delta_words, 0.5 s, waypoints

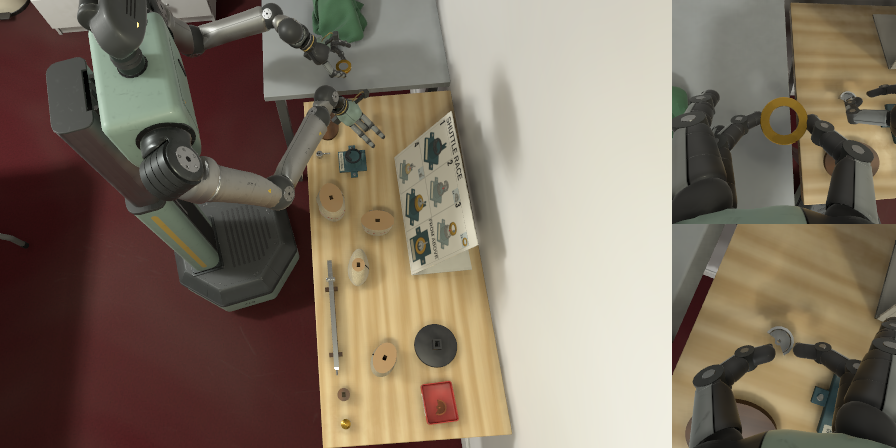R 43 1505 943, 53 84 15, 46 -13 -88, 18, tips 0 -18 129, 23 102 129, 0 17 131, -23 101 131. L -31 1417 1109, 68 73 -2, -2 0 -100, 46, tips 0 33 144, 23 -78 145, 0 -31 146, -23 -78 145. Base. Camera 1548, -3 94 35, 100 4 0

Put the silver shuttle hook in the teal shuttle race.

R right 6 down 27 away 4 cw 1t500500500i500500500m500500500r500502498 L right 0 tipaway 0 close 14t500468488i500500500m500547477r500500500 B500500500
